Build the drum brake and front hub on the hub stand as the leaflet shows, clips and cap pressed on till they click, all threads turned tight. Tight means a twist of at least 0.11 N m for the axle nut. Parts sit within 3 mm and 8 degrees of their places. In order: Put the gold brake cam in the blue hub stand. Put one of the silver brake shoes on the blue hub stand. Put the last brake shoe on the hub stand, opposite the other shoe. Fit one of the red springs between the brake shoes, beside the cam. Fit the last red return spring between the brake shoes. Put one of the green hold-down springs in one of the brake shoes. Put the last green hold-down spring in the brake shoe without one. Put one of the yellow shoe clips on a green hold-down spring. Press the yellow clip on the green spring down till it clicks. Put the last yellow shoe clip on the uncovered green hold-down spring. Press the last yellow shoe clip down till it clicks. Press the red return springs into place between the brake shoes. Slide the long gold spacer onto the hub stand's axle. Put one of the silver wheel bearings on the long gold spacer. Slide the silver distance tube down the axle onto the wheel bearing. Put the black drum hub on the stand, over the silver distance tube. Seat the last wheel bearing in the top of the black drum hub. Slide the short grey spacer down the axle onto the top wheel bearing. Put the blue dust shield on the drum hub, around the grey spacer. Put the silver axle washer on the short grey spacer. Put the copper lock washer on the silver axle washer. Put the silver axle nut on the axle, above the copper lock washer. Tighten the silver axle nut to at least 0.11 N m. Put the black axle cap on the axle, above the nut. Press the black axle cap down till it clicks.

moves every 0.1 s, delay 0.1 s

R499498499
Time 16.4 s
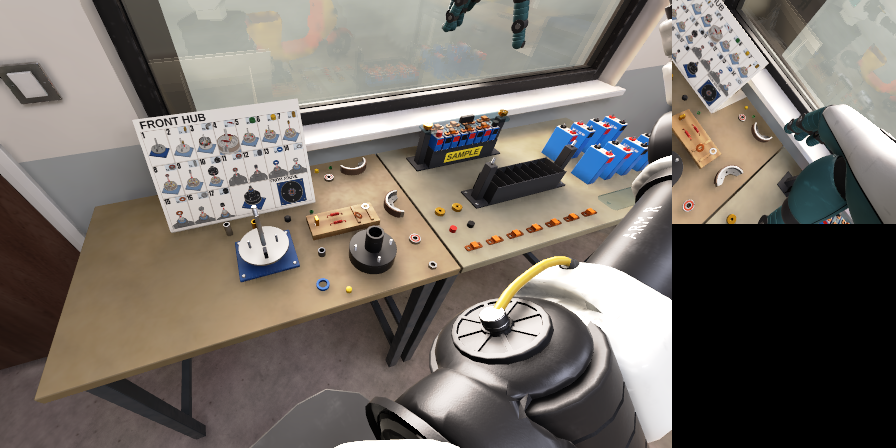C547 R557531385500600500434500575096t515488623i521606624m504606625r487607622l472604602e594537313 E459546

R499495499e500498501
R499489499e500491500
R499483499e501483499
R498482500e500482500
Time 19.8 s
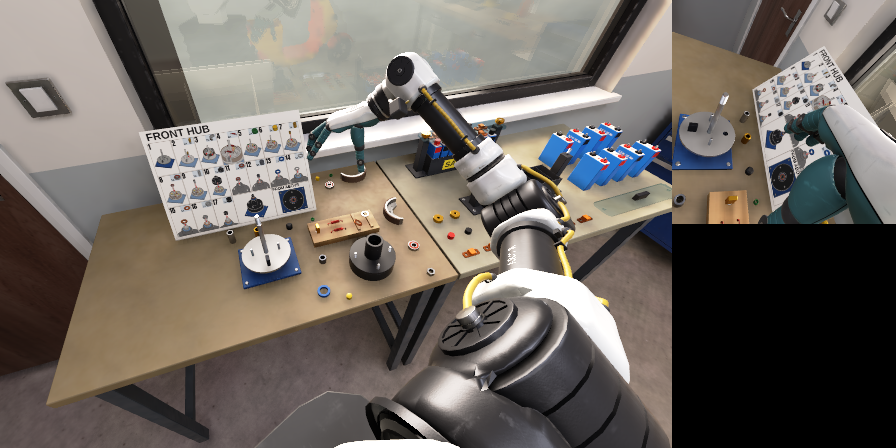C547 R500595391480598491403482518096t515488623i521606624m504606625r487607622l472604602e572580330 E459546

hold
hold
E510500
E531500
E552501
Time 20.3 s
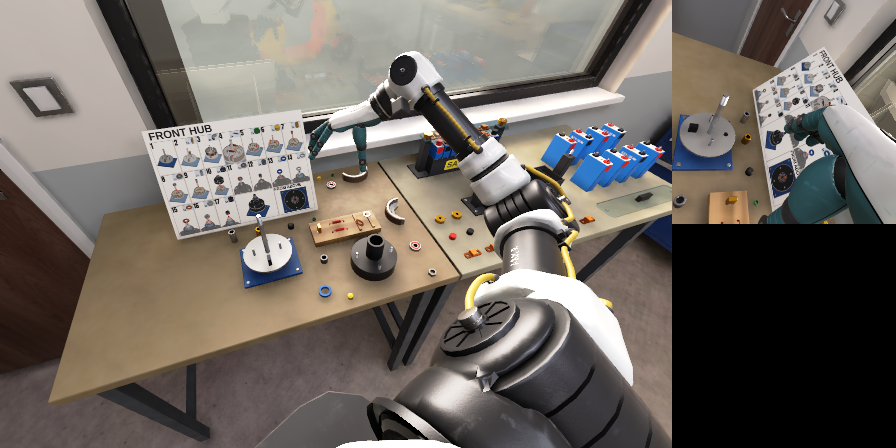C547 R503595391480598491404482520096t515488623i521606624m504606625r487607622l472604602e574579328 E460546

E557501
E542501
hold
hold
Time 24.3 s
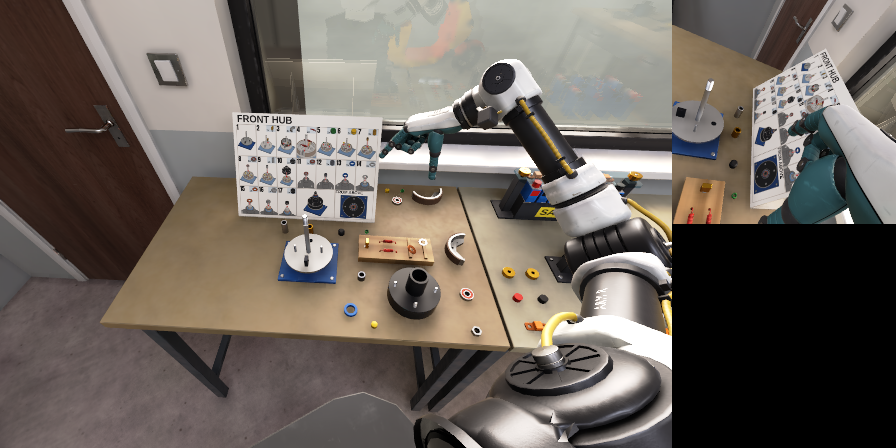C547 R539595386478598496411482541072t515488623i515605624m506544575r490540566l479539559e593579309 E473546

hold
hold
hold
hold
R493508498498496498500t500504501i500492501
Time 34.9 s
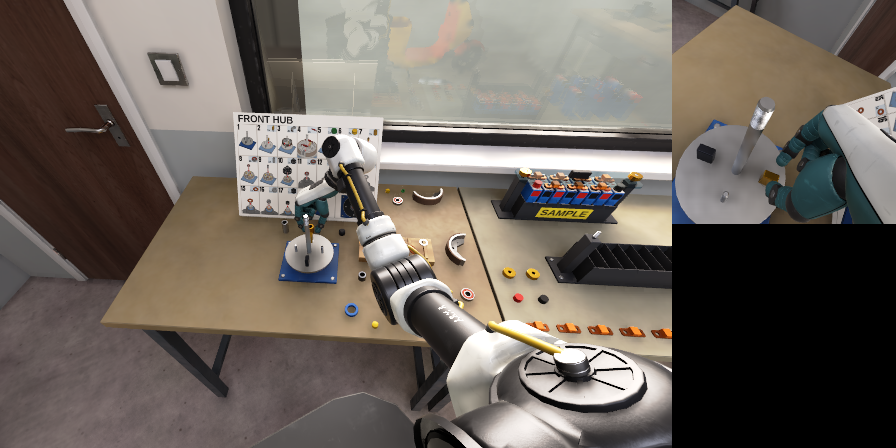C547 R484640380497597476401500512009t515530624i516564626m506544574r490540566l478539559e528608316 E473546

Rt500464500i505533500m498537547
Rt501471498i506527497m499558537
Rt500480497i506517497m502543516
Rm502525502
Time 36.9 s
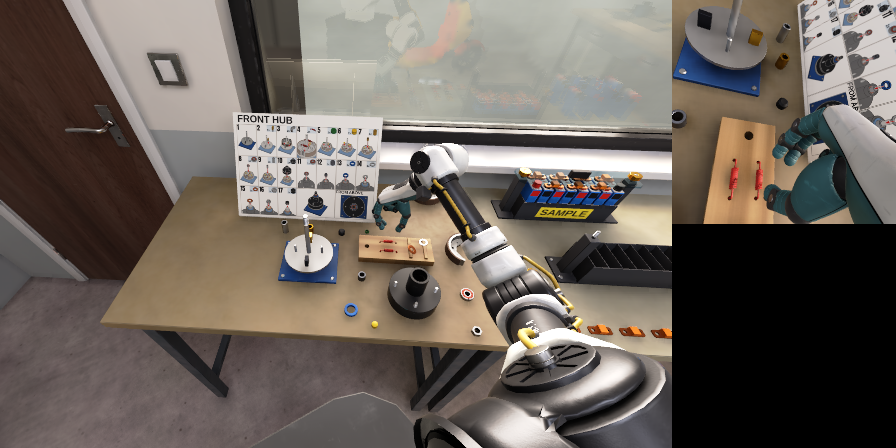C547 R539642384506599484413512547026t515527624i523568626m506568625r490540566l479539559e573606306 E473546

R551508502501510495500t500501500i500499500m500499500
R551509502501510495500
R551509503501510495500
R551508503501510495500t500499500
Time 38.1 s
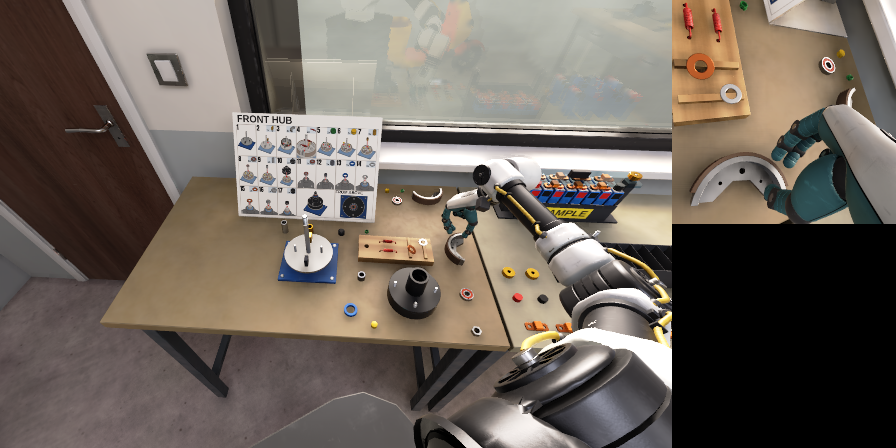C547 R584651387515597483433523571024t515527624i523566626m506566625r490541566l479539559e594591300 E473546

hold
R494503498501501500500
R490507498501502500500
R491509498500502500500
R495508499
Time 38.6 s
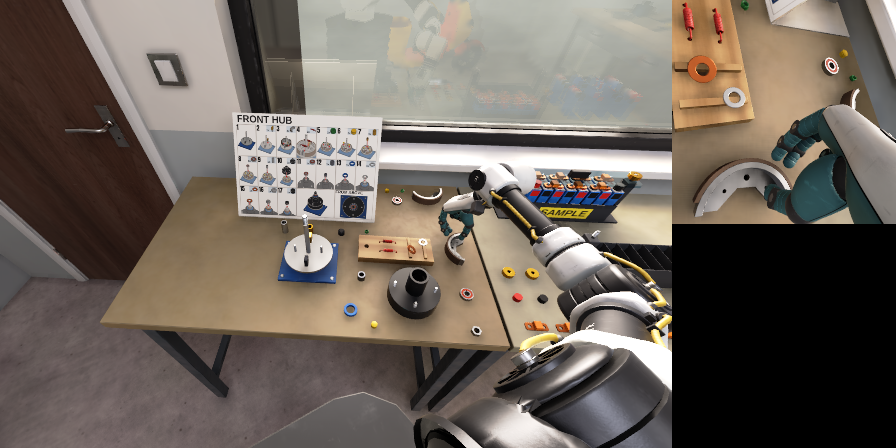C547 R581653387515598484434522572024t515527624i523566626m506566625r490541566l479539559e594593299 E473546

R498508499
R499507499
hold
hold
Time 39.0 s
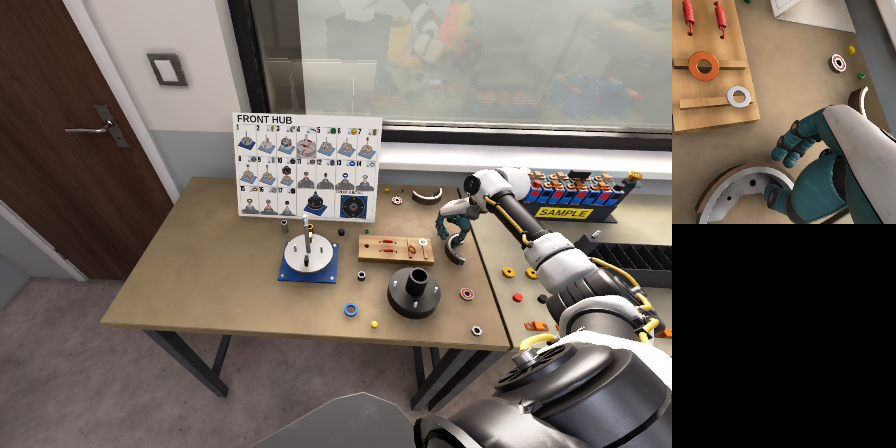C547 R581657387515598483434522572024t515527624i523566626m506566625r490541566l479539559e591596299 E473546

hold
Rt500504501i500494500m500495500
hold
Rt500505500i500493500m500494500
Rt500506500i500493500m500494500
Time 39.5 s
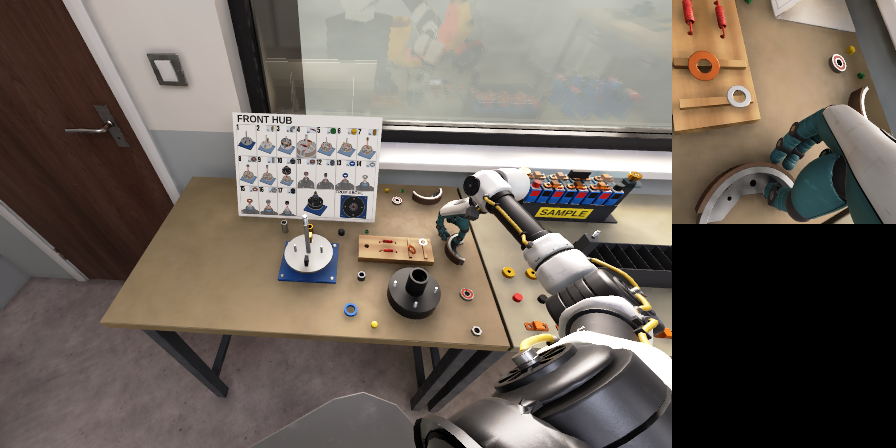C547 R581657387515598483434522572017t515530625i523562626m506563626r490541566l479539559e591596299 E473546

Rt500506500i500493500m500494500
Rt500505499i500498499m500494499
Rt500501499m500494499
Rt501509497i499493498m500497498r500500499
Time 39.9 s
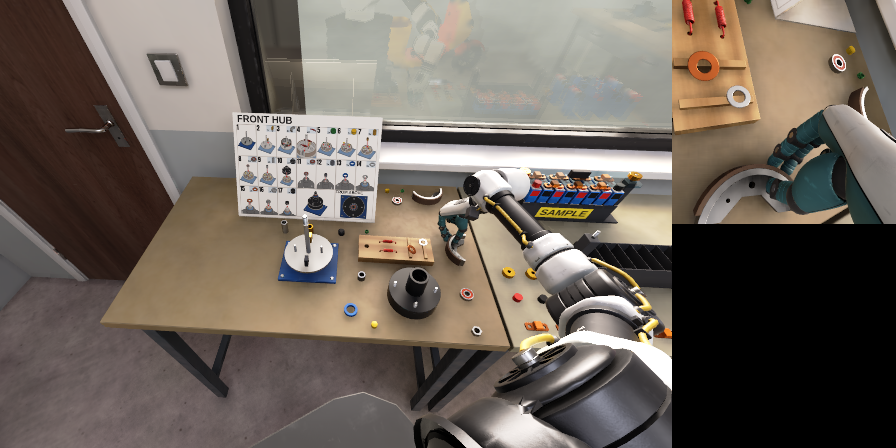C547 R581657387515598483435522572007t515534625i524556626m506557626r490541566l479539559e591596299 E473546

Rt501517494i498490497m499494496r500500497l500500498
Rt502524491i498488496m499492495l500500497
Rr500500497
Rt503522492r500500497l501501497
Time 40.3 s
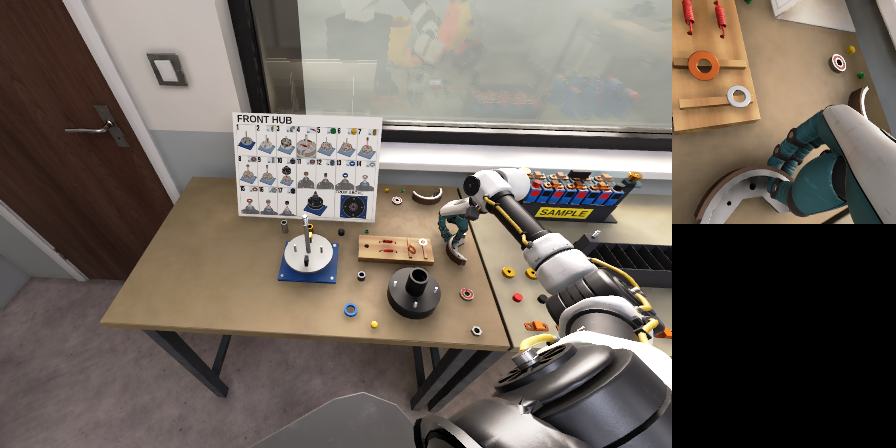C547 R581657387515598483434522572005t515535624i524555626m506556625r490541564l479539558e591596299 E473546

Rr500500497
Ri497489496r500500497l501501498
Rt503521492r500500497l500500498
R497494500500499499500
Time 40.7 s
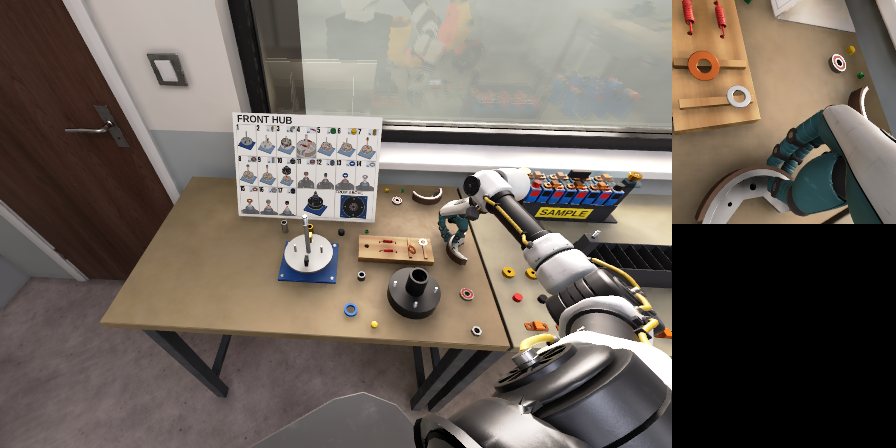C547 R581657387515598483434522572004t515536624i524555626m506556625r490541560l479540554e591596299 E473546

R492487500500497500500i497488495r500501497l500500498
R480480502500494501500
R465476504500489501500
R454475505500487501500r499501499l500501499
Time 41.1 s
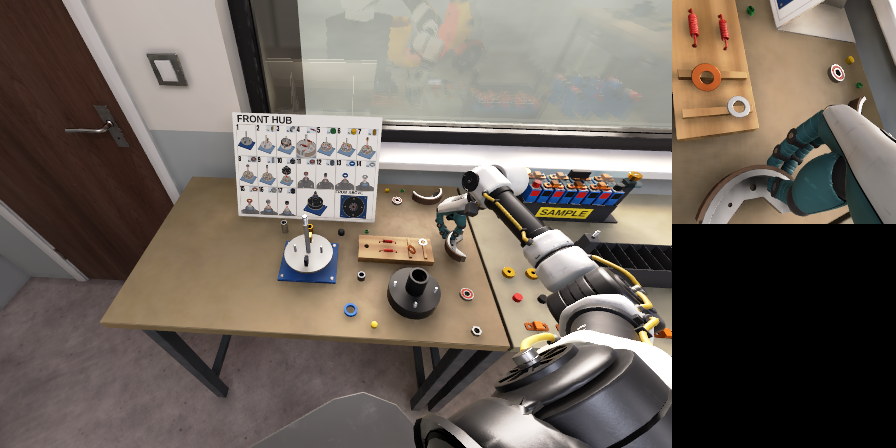C547 R577653387515598484431522569004t515536624i524554626m506556625r491541557l479540552e591596300 E473546

R450475505501487502500
R451474503500489502500
R451473501500491502500
R451472500500493502500
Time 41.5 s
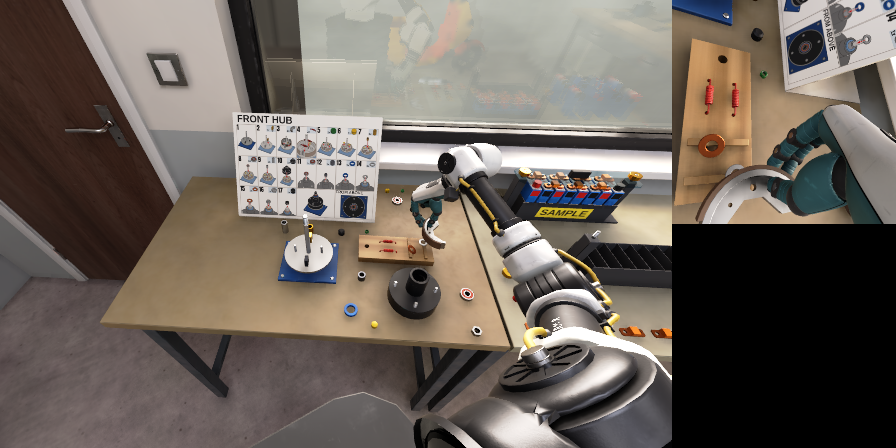C547 R558643390516598488420520556004t515536624i524554626m506556625r490542556l479541551e581600306 E473546

R452473498500494501500
R452473497500496501500
R452472496500497502500
R451472495
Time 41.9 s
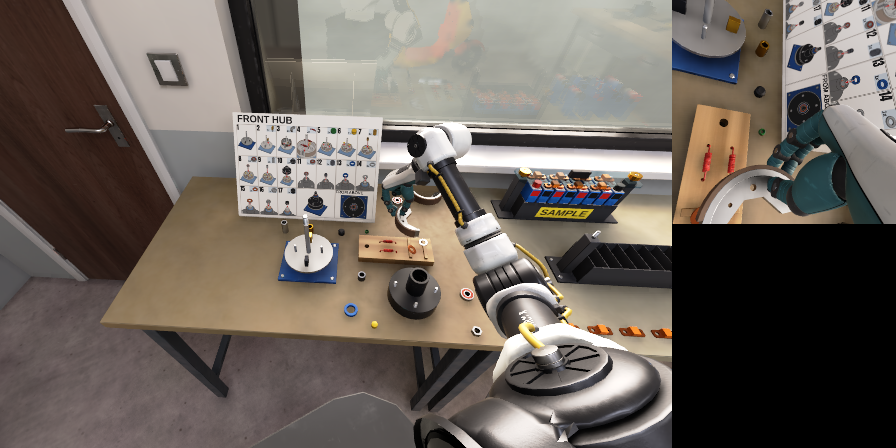C547 R538632390515598489415518549004t515536624i524554626m506556625r490542556l478541551e568605311 E473546

R452472494
R452473493500501502500
R452473492500502502500
R451475491500503502500
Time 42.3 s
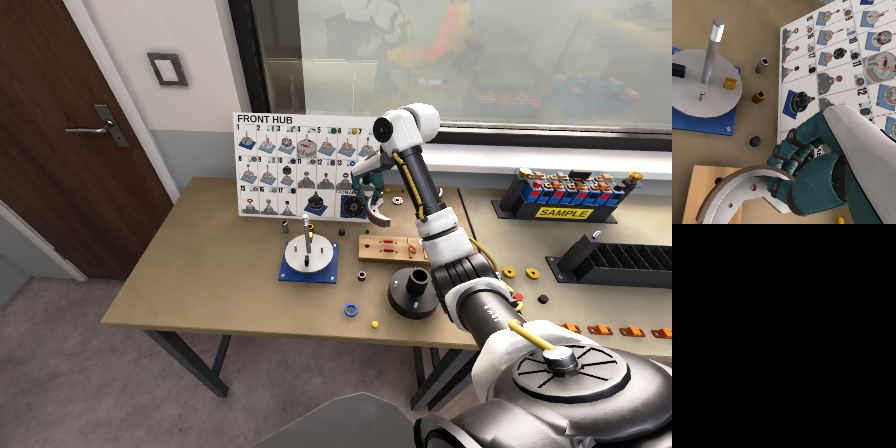C547 R515620388512599489414515548004t515536624i524554626m506556625r490542556l478541551e547607316 E473546

R450476490500503502500t504521493i497487495r500501499l500501500
R450478488500504502500
R449480487500506502500
R450487486500507501500
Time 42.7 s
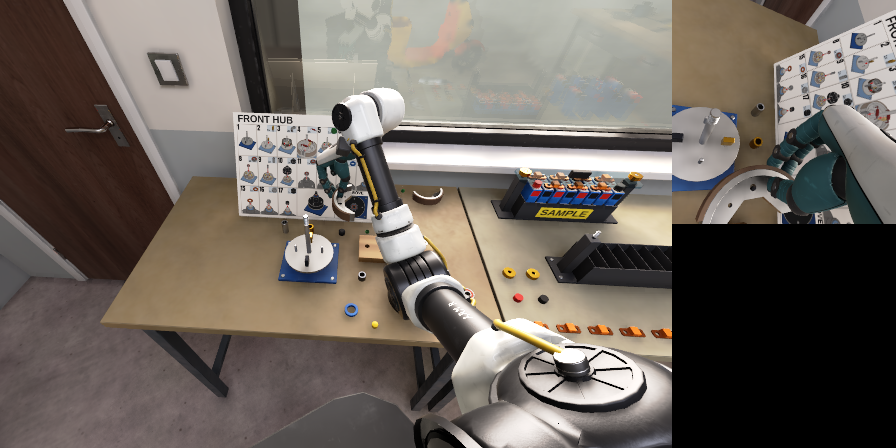C547 R494611384508599489416513553004t515536625i524554626m506556625r490543556l478542551e525607316 E473546

R449495485500508502500
R455510485500507502500
R465527487500505502500
R479542490501501502500
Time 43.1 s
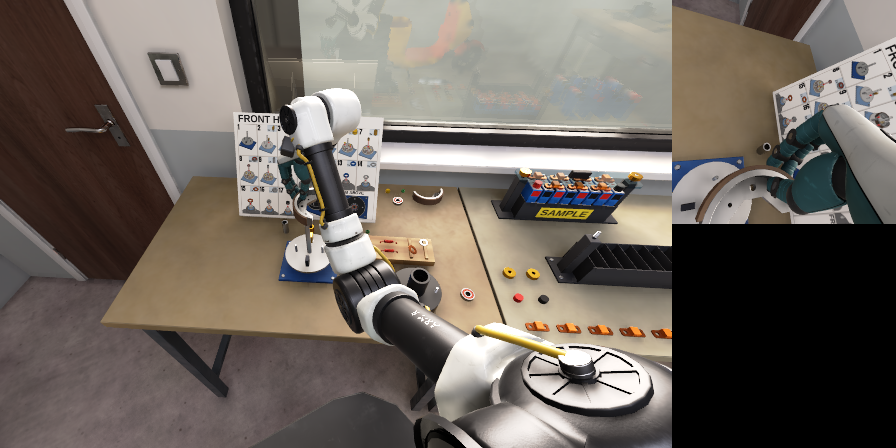C547 R477611379505599488421511561004t515536625i525554626m506556625r490543556l478542551e511608311 E473546

R492549494501498502500
R501545497500497502500i496486494m499492497
R505534499500497502500
R504520499501498501500
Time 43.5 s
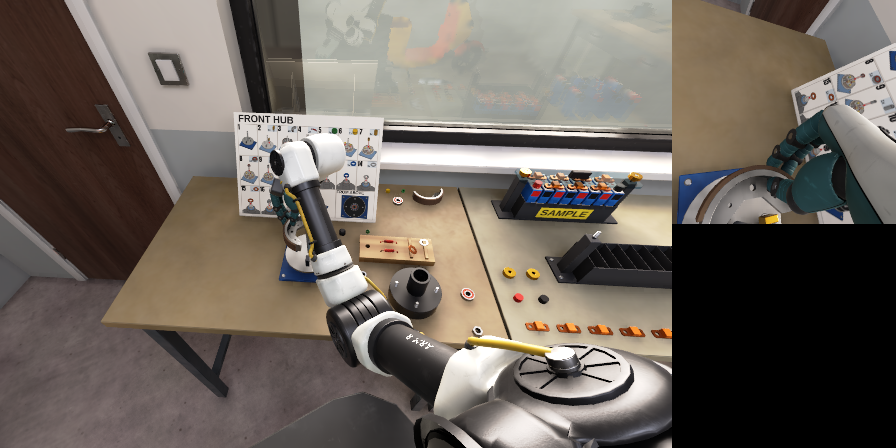C547 R472630377502599488421509560004t515536625i524554626m506556625r490543556l478542551e511616302 E473546

R501508498
hold
hold
hold
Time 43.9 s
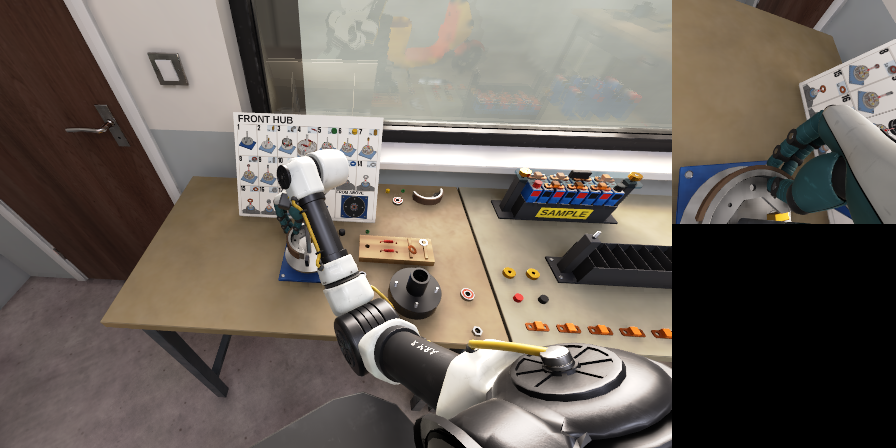C547 R472636377501599489419508559004t515536625i524554626m506556626r490543556l478542551e513618300 E473546

R500501500499500502500
R500504500498500504500
R499503499498500503500
R499500498
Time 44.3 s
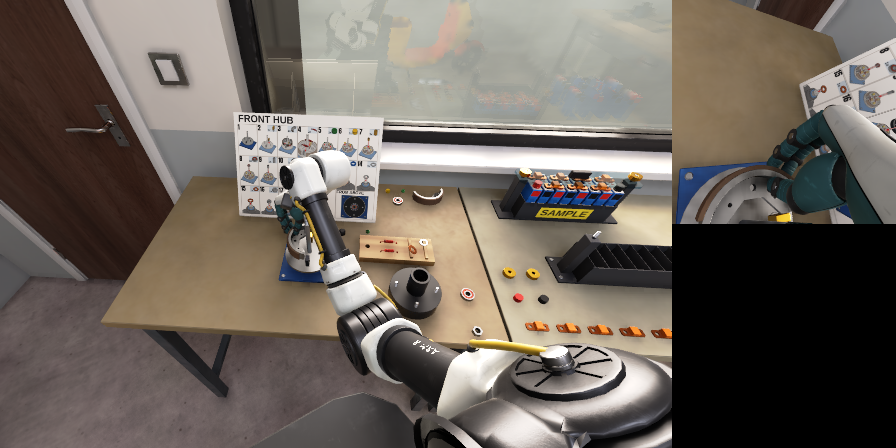C547 R472638377499599488419506559004t515536625i524554626m506556626r490543556l478542551e515618301 E473546

R499500498
R499502499
R500501499
hold
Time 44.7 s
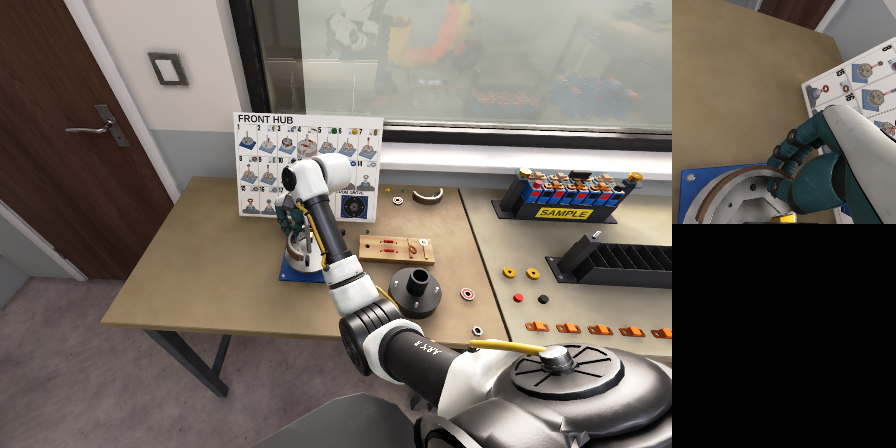C547 R472639377498599487419506559004t515536625i524554626m506556626r490543556l478542551e515618300 E473546

R501499499
hold
R500499499500500499500
R499499499500500498500
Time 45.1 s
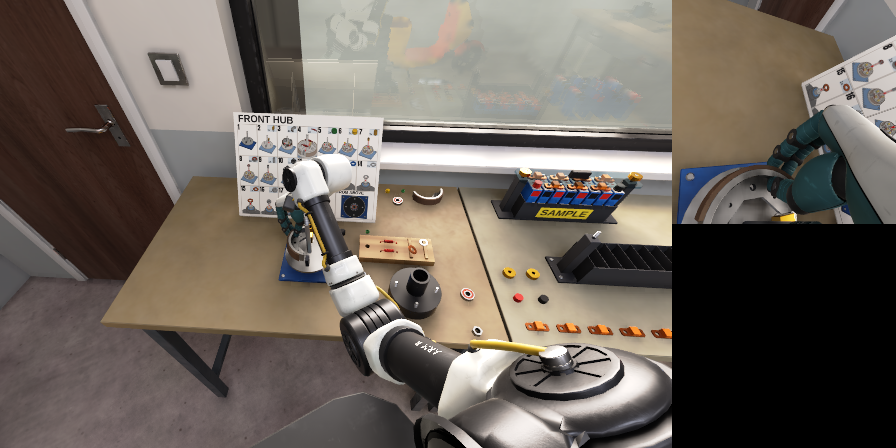C547 R472639377498599487419506559004t515536625i524554626m506556626r490543556l478542551e516619300 E473546

R499500499500500498500t504520492i496485493m500493496
R499500499500500498500
R498499499500500497500
R498499499500500497500
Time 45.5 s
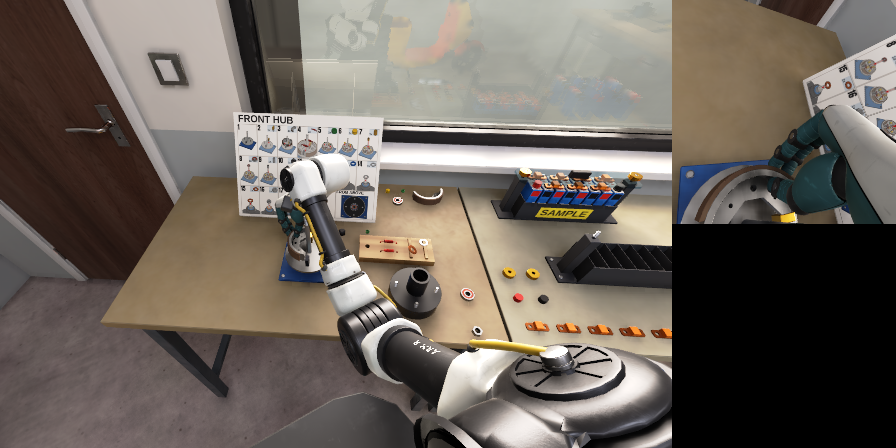C547 R472640377501599486420509559004t514536624i522554626m506556625r490543556l478542551e514618301 E473546

R498500499500500497500
R499500499500500497500
hold
hold
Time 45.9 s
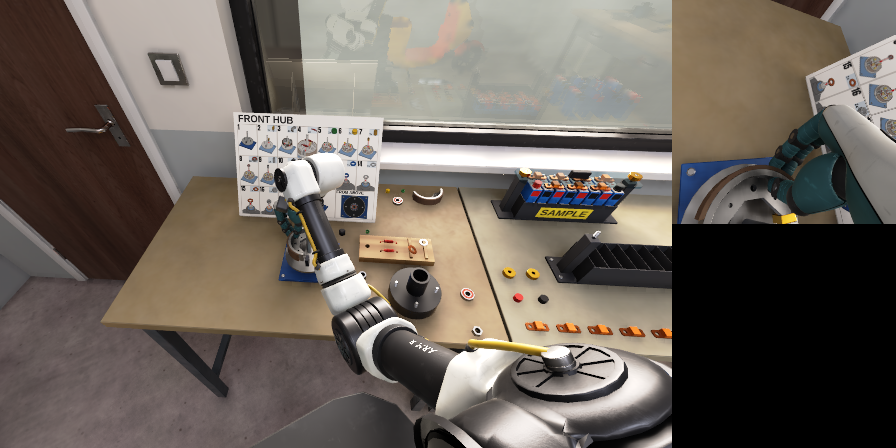C547 R472641377505599486420512559004t514535624i522554626m506555625r490543556l478542551e512617301 E473546

R499495499
R499492499
R499489499
R500490499
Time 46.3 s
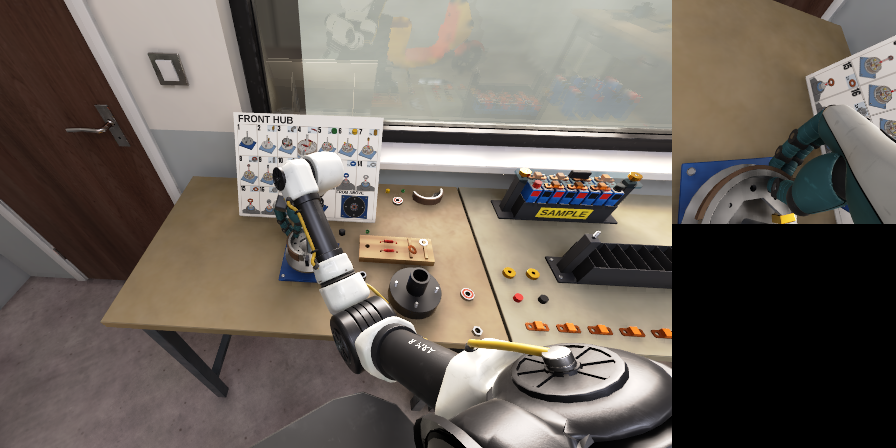C547 R472640377505599486420512559004t514535624i521554626m506555625r490543556l478542551e512617301 E473546

R500493498
Rt504520493m500494498
hold
hold
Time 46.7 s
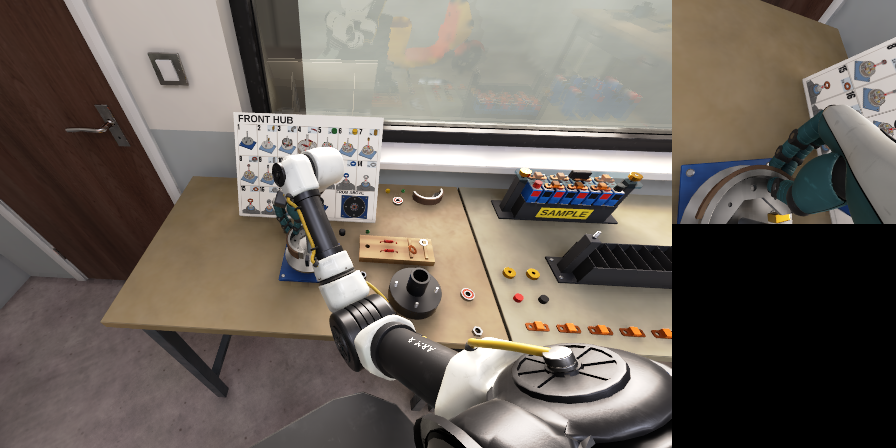C547 R472637377505599486420512559004t514535624i521554626m506555625r490543556l478542551e511616301 E473546

R500499498500499503500
R500499498500498506500
R501500498501498507500
R501499498501499507500
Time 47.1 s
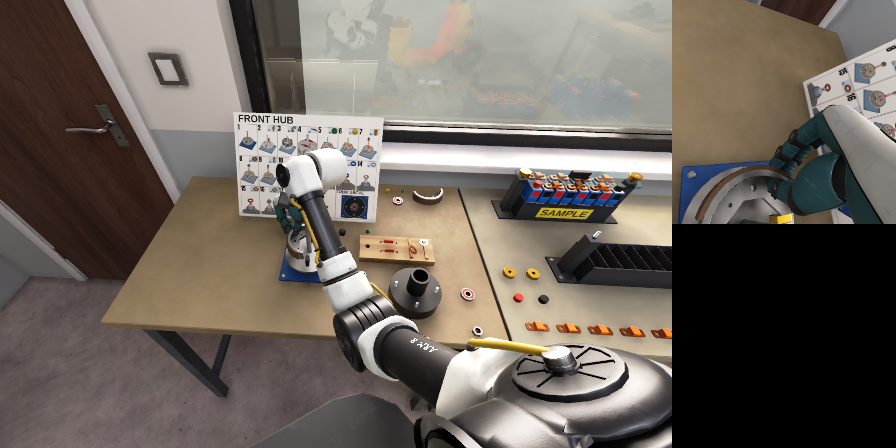C547 R472637377500599487418508557004t514535625i521554626m506555625r490543556l478542551e515618301 E473546

R501499498500499504500
R500498498
R499500498
R499501498
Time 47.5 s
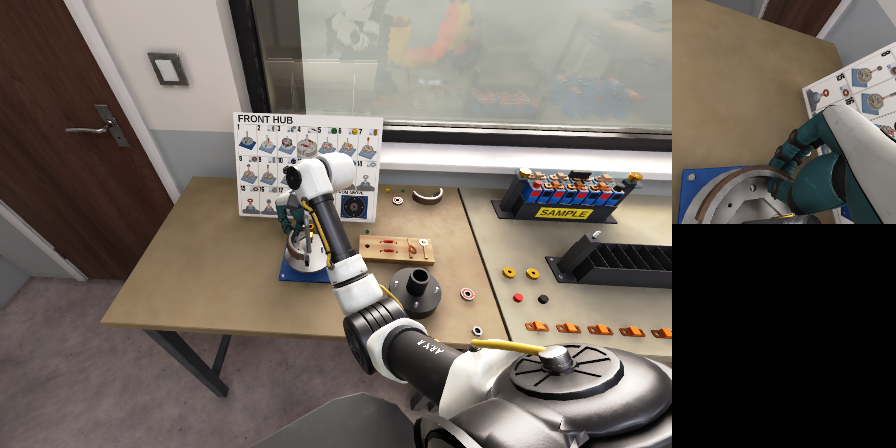C547 R472638376495599487417504556004t514535625i521554626m506555625r490543556l478542551e517619301 E473546

R500501498
R500500499
hold
R500498499
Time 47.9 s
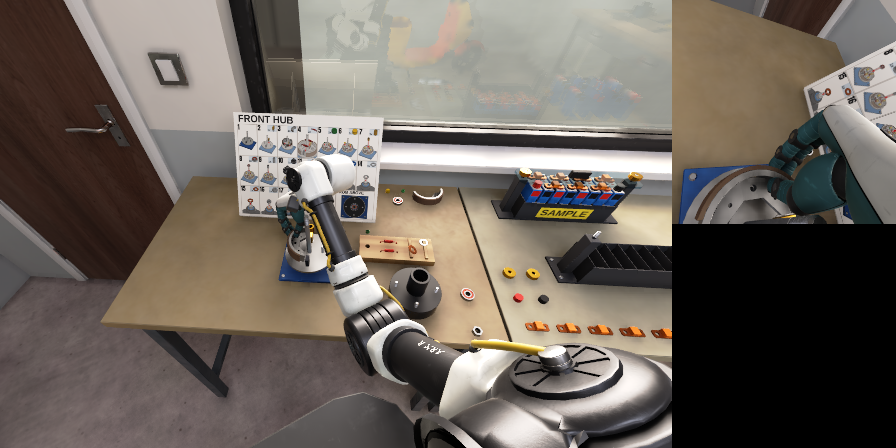C547 R472639376495599487417504556004t514535625i521554626m506555625r490543556l478542551e517619300 E473546

R500498499
R500499499500500498500
hold
R498499499500500498500
R498500499500500497500
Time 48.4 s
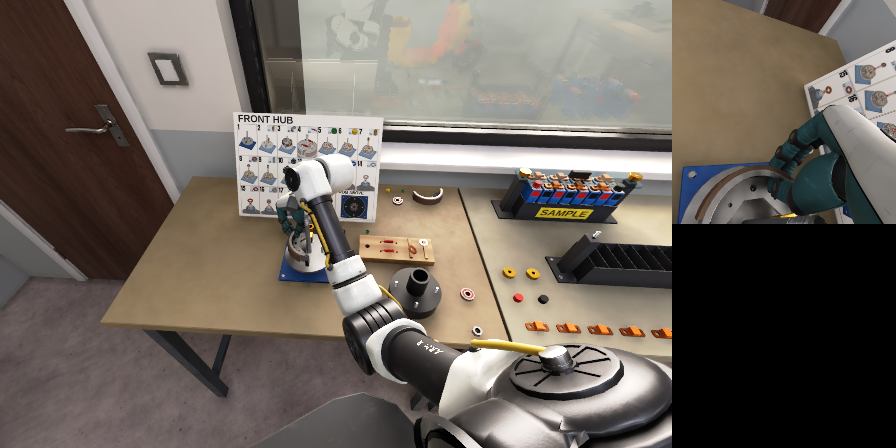C547 R472639377497599487417505556004t514535625i521554626m506555625r490543556l478542551e517619301 E473546

R498500498500500497500
R499499498500500497500
R499499499500500497500
hold
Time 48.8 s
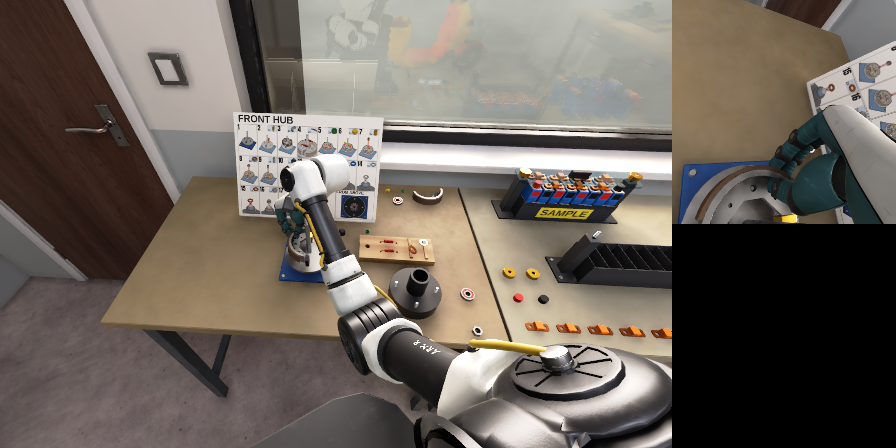C547 R472640376501599486418508556004t514535625i521554626m506555625r490543556l478542551e514618300 E473546

hold
Rt503520493i499486494
hold
hold
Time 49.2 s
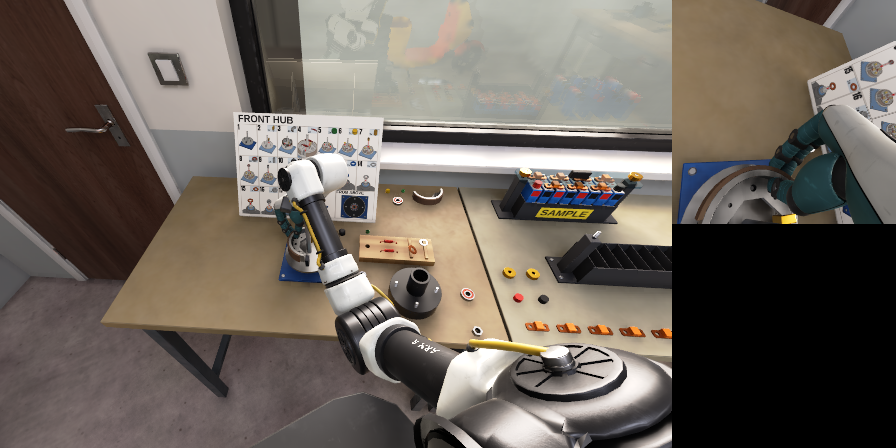C547 R472640377502599486418510556004t514535625i522554626m506555625r490543556l478542551e514618301 E473546

R499500498501500498500
R499502498502501497500
R499505498502500497500
R499507498
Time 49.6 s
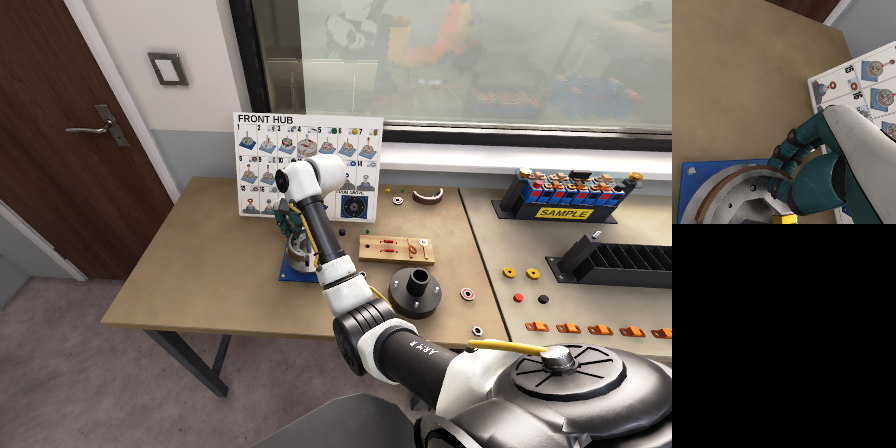C547 R472641377504599488418510557004t515535625i523554626m506555626r490543556l478542551e512618300 E473546

R499508498
R500508498
R500504498
hold
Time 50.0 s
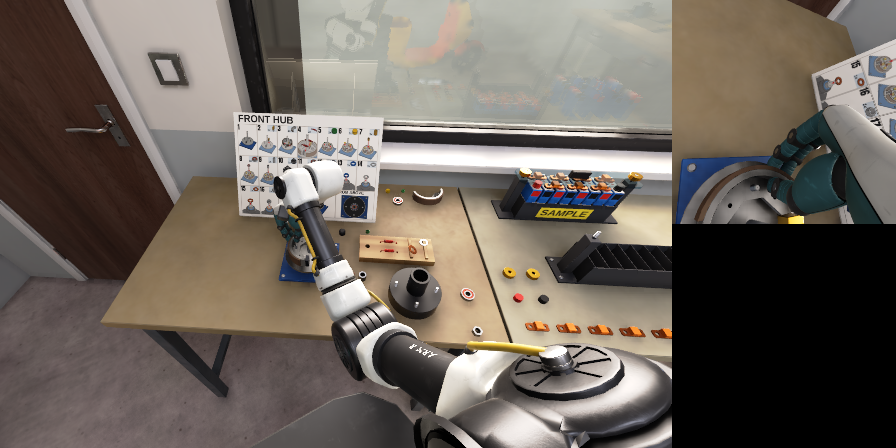C547 R472645376506599489418511557004t515535625i523554626m506555626r490543556l478542551e512619298 E473546

hold
R499499499t502515495i498490496m499495498
Rt501505499i499496499m500498500
Rt500499500i500501500m500501500
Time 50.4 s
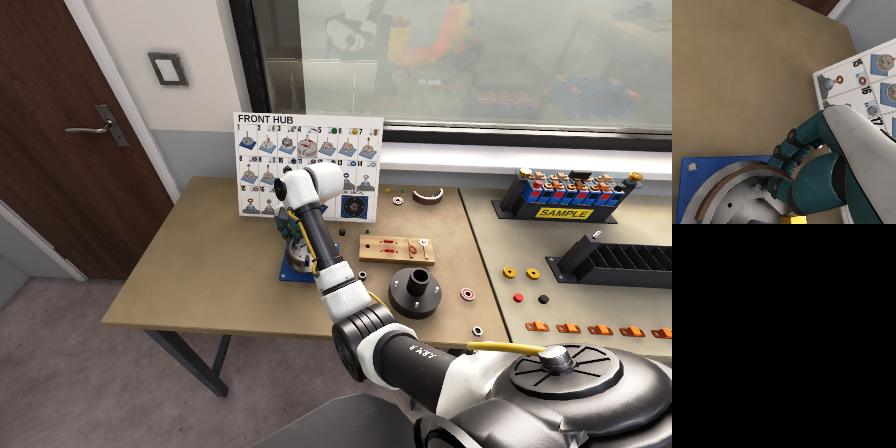C547 R472646377506599489418511557005t515535625i524554626m506555626r490543556l478542551e512619298 E473546

Rt500497500i500503500m500503500
Rt500495500i500505500m500505500
Rt500491499i500512499m500510499r500498504l501498502
R500498498t500495499i500509499r500499504l500499503
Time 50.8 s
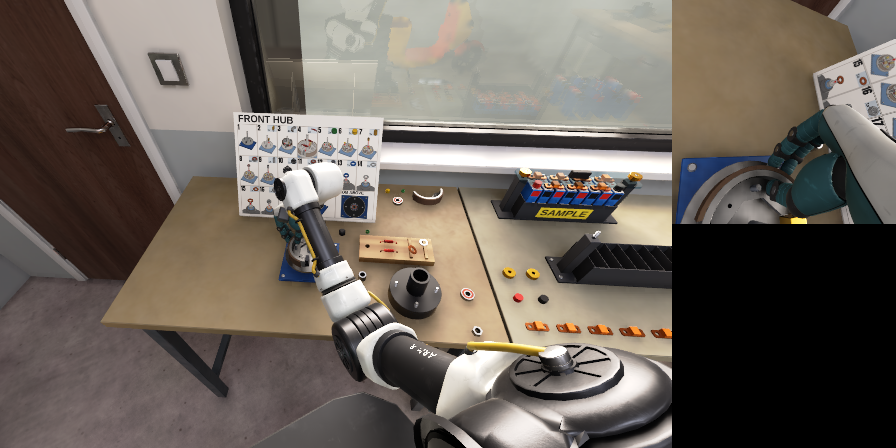C547 R472646377506599489418511557011t514532625i524557626m506559626r490543556l478542551e512619299 E473546

Rt500498500m500505500r500498507l501498506
Ri500501500l500500504
Rt501501500r500500504l500500502
Rm500499500r500500502l500500502
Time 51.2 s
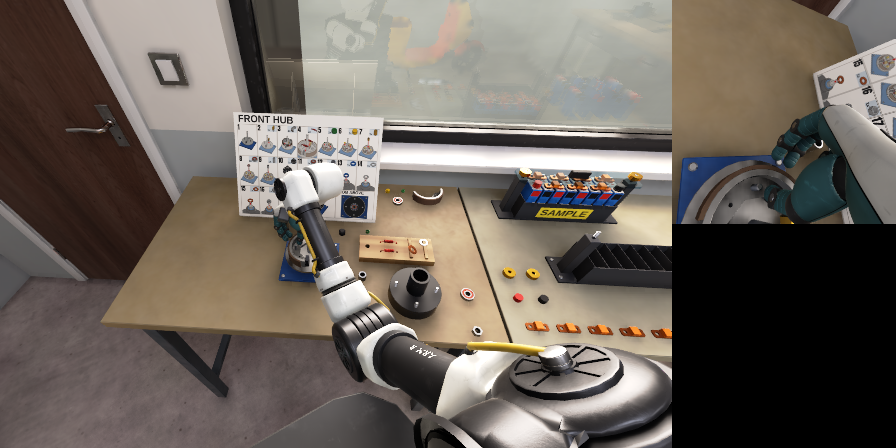C547 R472646376506599489418511557024t514527625i524566625m506567626r490540563l478540557e512619298 E473546

Rr500500502
Rr500500502
R500497499l500500501
R500489500r500500501
R501482501m500501500
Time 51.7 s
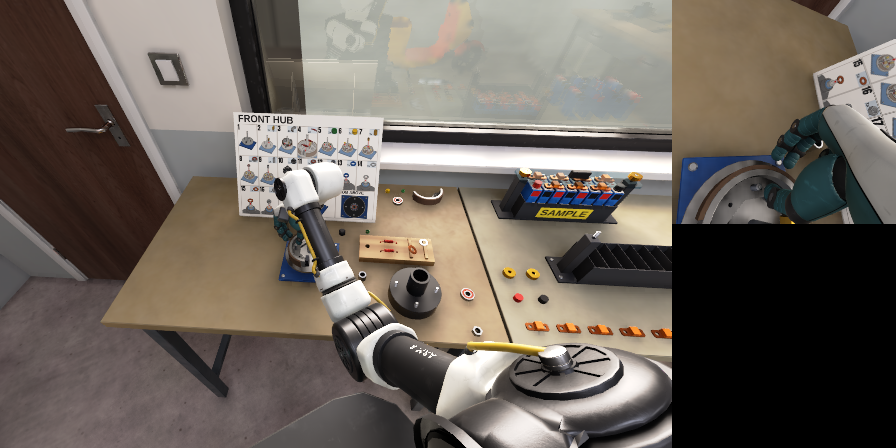C547 R472645376506599488418511557023t515528624i524566625m506566625r490541566l478540559e512619298 E473546

R508481509502498502500l501499501
R519486517503497503500
R534490523503501503500
R545493524503507504500
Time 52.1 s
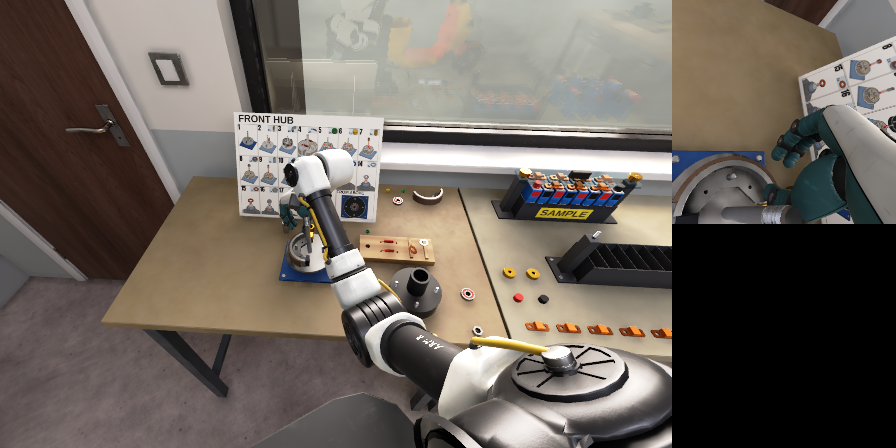C547 R478639382503600491417507555024t515528624i524566625m506567625r490540566l479539560e517617303 E473546

R550494522504512504500
R551494520505515504500
R551495518505517504500
R552495518505518503500
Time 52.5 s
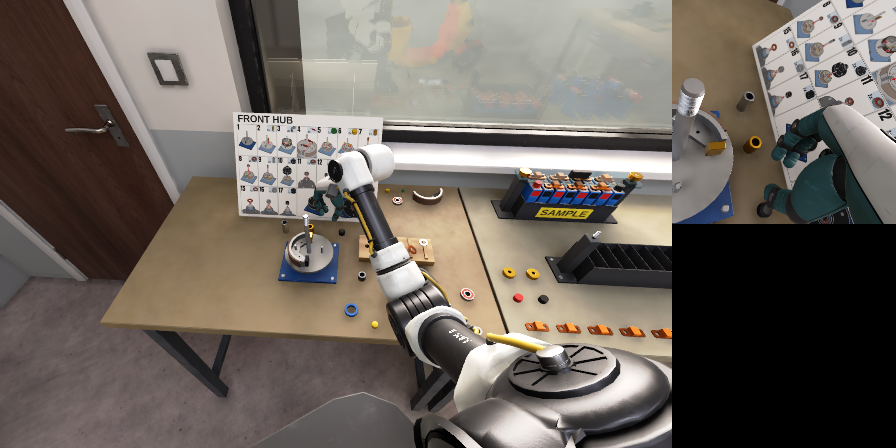C547 R498637392497600497428499569024t515528624i524566625m506567625r490540566l479539560e535617306 E473546

R552496518505519502500
R552497518505521502500
R552499517505522502500
R552499517505522502500
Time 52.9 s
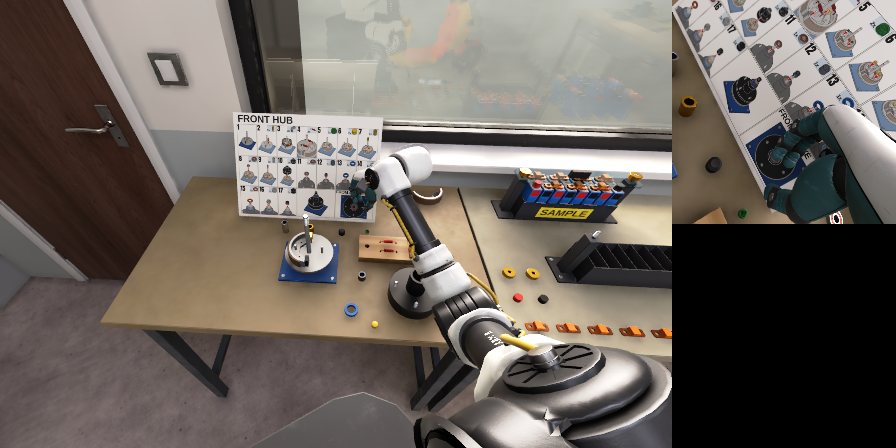C547 R520636400493600505451492587024t515528624i524566625m506567625r490540566l479539560e554616305 E473546

R552500517505522501500
R552501517506523500500
R550503517506523499500
R550505518506524499500
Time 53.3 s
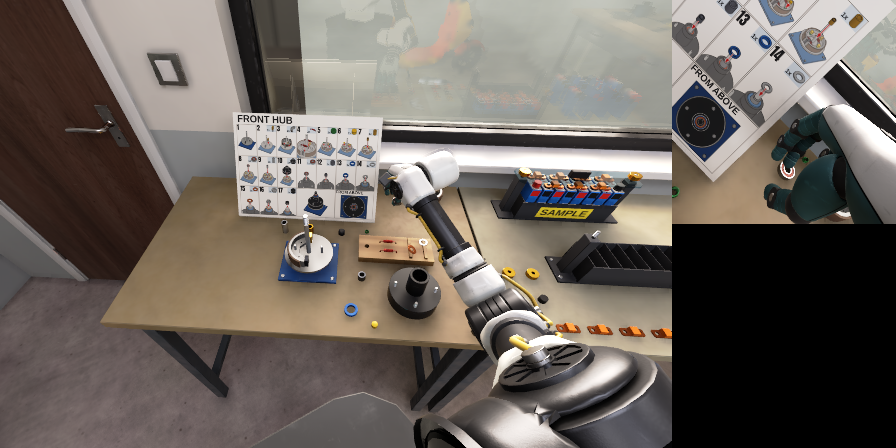C547 R545637410496599516486483598024t515528624i524566625m506567625r490540566l479539560e569613302 E473546

R549508519505524499500
R548511520505525499500
R545516522505525498500
R540521522505523497500
